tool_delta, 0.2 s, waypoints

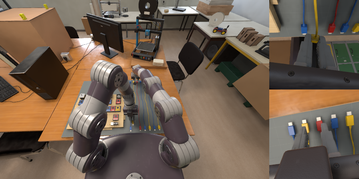R 14 687 676, -1 91 42, 100 0 3, 28. L -14 673 243, 13 89 -44, 98 -17 -6, 14. Base. Camera 760, 0 79 62, 100 0 0

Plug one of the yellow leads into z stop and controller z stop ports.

R498481507500500500500 L497494490497515506486 B500500500
